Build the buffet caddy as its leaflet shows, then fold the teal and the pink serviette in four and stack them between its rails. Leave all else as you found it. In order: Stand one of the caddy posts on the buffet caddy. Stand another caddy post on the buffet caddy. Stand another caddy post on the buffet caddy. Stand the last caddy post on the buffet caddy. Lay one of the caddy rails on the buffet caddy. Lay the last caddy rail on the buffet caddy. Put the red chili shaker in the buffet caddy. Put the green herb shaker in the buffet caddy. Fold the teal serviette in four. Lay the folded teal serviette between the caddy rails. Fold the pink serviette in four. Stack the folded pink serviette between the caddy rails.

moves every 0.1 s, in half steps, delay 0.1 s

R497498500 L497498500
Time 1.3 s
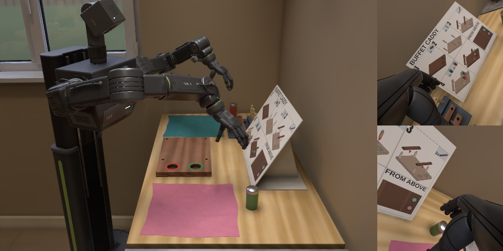C522 R534628524500600500590500457081t513490603i518589604m503590605r489590602l476588586e457567485 L531612631500600500410500543081t513510603i518411604m503410605r489410602l476412586e467598695

R497494500 L497494500
R497484500e501488502 L497484500e502486499
R497470500e501472502 L496470498e502470499
R497454497e501456502 L496452498e502452499
R496440498e500446500 L496438498e504444499
R496432498e500440500 L497430500e506438498
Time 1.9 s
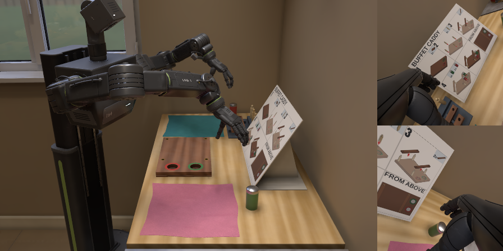C522 R534625524500600500590500457081t513490603i518589604m503590605r489590602l476588586e457563485 L531608631500600500410500543081t513510603i518411604m503410605r489410602l476412586e467594695

R497430500e500438500 L499430498e504438499
R499432498e501438502 L497434500e504436499
R499436498e501440502 L497438500e502438499
R497438500e501440502 L496438498e502438499
R496438498e501440502 L496436498e502438499
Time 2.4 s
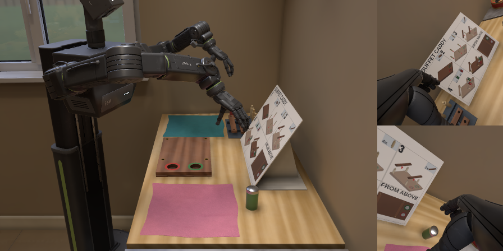C522 R534611524500600500590500457081t513490603i518589604m503590605r489590602l476588586e456551485 L531595631500600500410500543081t513510603i518411604m503410605r489410602l476412586e468582695

R496440498e501442502 L496440498e500438500
R496442498e501444502 L497442500e500440500
R497444500e501446502 L497444500e500444500
R497444500e501446502 L497444500e502444499
R497450500e503448500 L496448498e500446500
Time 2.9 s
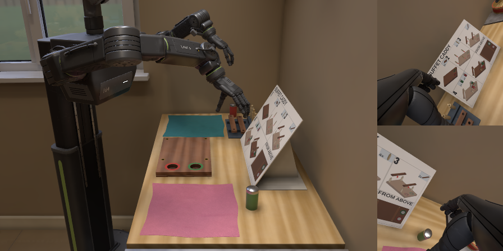C522 R534600524500600500590500457081t513490603i518589604m503590605r489590602l476588586e456539485 L531583631500600500410500543081t513510603i518411604m503410605r489410602l476412586e468570695

R496460498e504456502 L496460498e496450501
hold
hold
L499494498
hold
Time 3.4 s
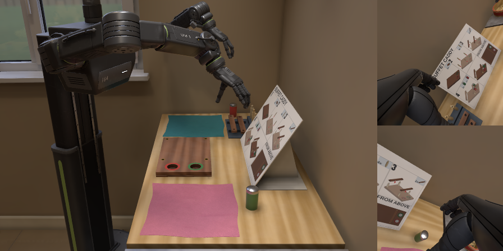C522 R534593524500600500590500457081t513490603i518589604m503590605r489590602l476588586e457531485 L531576631500600500410500543081t513510603i518411604m503410605r489410602l476412586e467562695

hold
hold
hold
B499500498
B497500491
R497498500 B493501481
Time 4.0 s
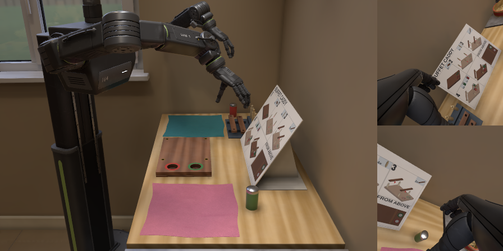C522 R534593524500600500590500457081t513490603i518589604m503590605r489590602l476588586e456531484 L531576631500600500410500544081t513510603i518411604m503410605r489410602l476412586e467562695

B489501470
B485502460
B482502450
B479503442
B476503434
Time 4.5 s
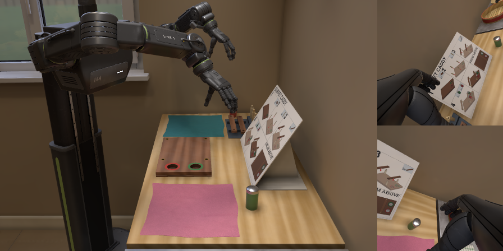C522 R521593513500600500584500446081t513490603i518589604m503590605r489590602l476588586e439531482 L531576619500600500416500554081t513510603i518411604m503410605r489410602l476412586e475562690

B474504428
B472505423
B471505419
B470505417
B470505416
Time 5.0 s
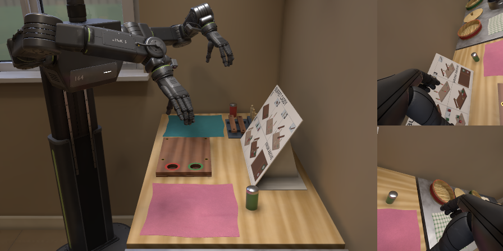C522 R484593492500600500565500424081t513490603i518589604m503590605r489590602l476588586e393531487 L524576591500600500435500576081t513510603i518411604m503410605r489410602l476412586e492562673

B470505416
B470505417
B471504420
B473504425
B476504431
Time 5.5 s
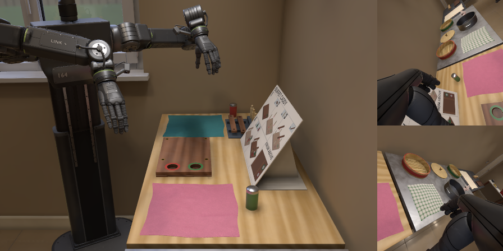C522 R446593482500600500543500410081t513490603i518589604m503590605r489590602l476588586e361531500 L511576567500600500457500590081t513510603i518411604m503410605r489410602l476412586e501562657

B478504438
B480503446
B483502455
B487501464
B491501474
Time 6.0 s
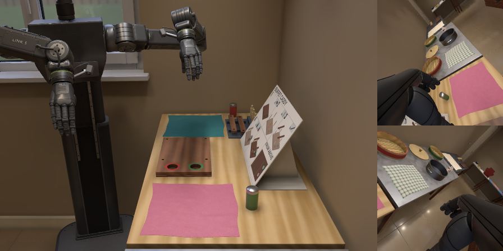C522 R415593483500600500523500403081t513490603i518589604m503590605r489590602l476588586e336531518 L496576551500600500477500597081t513510603i518411604m503410605r489410602l476412586e506562642

B495500485
hold
hold
hold
hold
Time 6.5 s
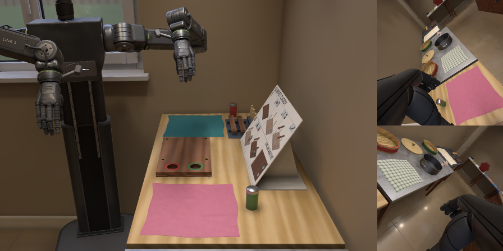C522 R407593483500600500518500402081t513490603i518589604m503590605r489590602l476588586e330531523 L492576548500600500482500598081t513510603i518411604m503410605r489410602l476412586e506562637

hold
hold
Lr500504501
Li501500500m501500500r500524499l501513505
Li502500500r501551481l504539502
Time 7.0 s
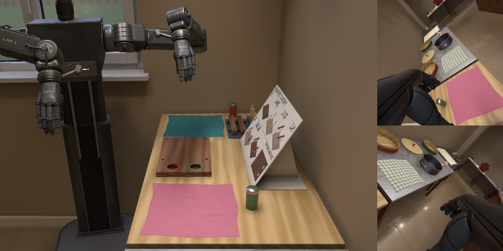C522 R407593483500600500518500402081t513490603i518589604m503590605r489590602l476588586e330531523 L492576548500600500482500598081t513510603i518411604m503410605r489411602l476412586e506562638

Lm502500500r502550460l506553481
Lr503529456l504540462
Ll503517464
Lr500500489l501502482
Lr500500497l500499494
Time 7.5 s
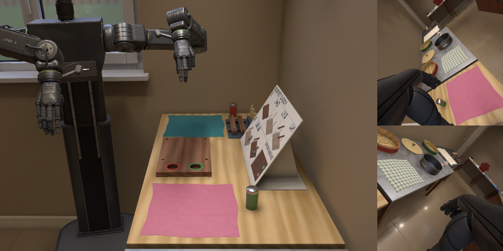C522 R407593483500600500518500402081t513490603i518589604m503590605r489590602l476588586e330531523 L492576548500600500482500598081t513510603i520411604m505410605r492466559l482468557e506562638

L501502507500498500500t500496501i500507501m500504500l500499497
L510510521500494500500t500490501i500513501m500510500
L523522539500486500500t500489501i500514501m500512500
L537536558499480498500t500487500i500512500m500512500e470536563
L550548573499474498500t500488500i500511500m500512500
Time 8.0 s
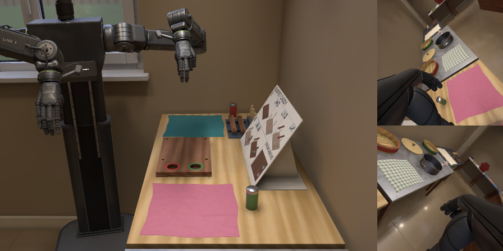C522 R407593483500600500518500402081t513490603i518589604m503590605r489590602l476588586e330531523 L494578550500600500479500598068t513502605i520423605m505419605r492466556l482467550e505564640

L563560591500468497500t500488500i500511500m500512500
L572568605500462497500t500488500i500504500m500512500
L577572616500458497500t500495500i500505500m500505500
L580572624500456497500t500497500m500505500e404552596
L581570628500456497500t500499500i500502500m500502500e400544589
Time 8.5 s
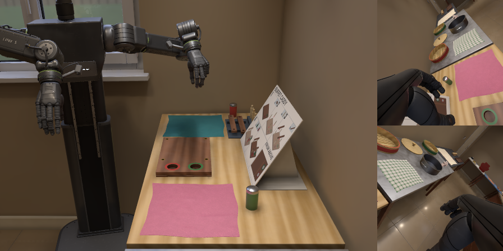C522 R407593483500600500518500402081t513490603i518589604m503590605r489590602l476588586e330531523 L507589568500600499459501591037t513485605i520435606m505436605r492466556l482467550e493575658

L583566629500456497500t501485497i500508498m500508498r500500498l501500499e402536576
L582564632500456497500t500498500i500501500m500501500r500500499l501500500e406532563
L584560634500456497500e413526552
L584556637500456497500m500497501r500500501
L583552639500454497500
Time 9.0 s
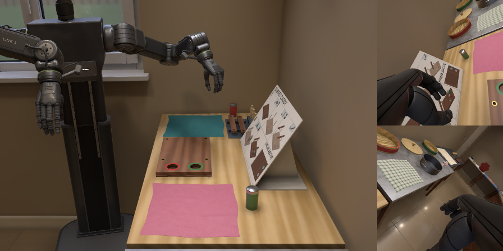C522 R407593483500600500518500402081t513490603i518589604m503590605r489590602l476588586e330531523 L523603593502600499433502575028t513480604i520440605m505440605r492466555l482467550e474583674

L583546642500454497500e442536513
L580544642500454497500e452544499
L580542642500456497500
L580542642500456497500
L582540641500456497500e491522492
